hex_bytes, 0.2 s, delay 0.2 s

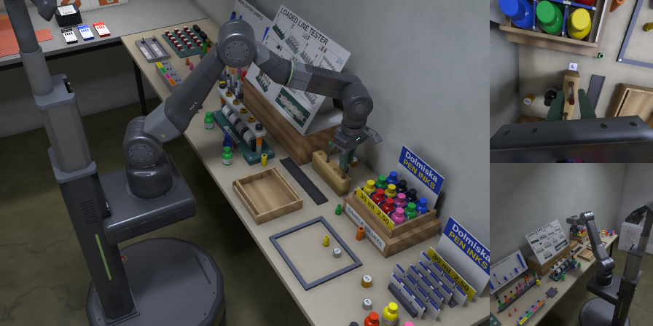R 307 958 1111, 0 100 0, -75 0 -66, 24. Base. Camera 1088, 0 65 76, 100 1 0

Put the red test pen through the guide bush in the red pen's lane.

8038028027FD7FB800D6F800800800
